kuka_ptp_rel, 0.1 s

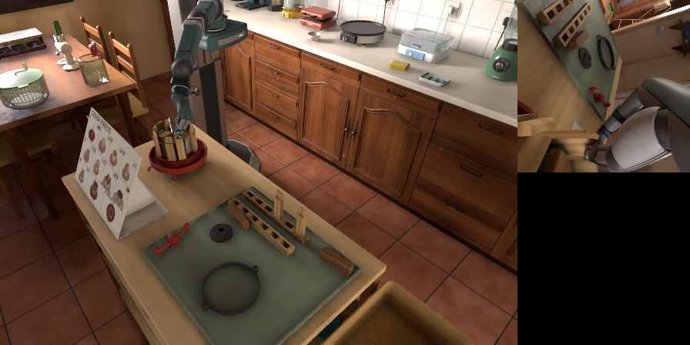R joints 54 79 27 26 -40, 546 -688 1012, -14 -46 -88, 92 -39 5, 0, tips 16 36 125, 16 55 126, 7 45 64. Torso joints 748. Base. Camera 1485 -1342 1715, -50 59 -63, 77 63 -2

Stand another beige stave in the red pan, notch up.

PTP_REL {A1 0.00, A2 0.20, A3 0.03, A4 -0.23, A5 0.00}
GRIP(0.4)
SET_middle({middle_x 0.1, middle_y 0.3, middle_z 1.5})
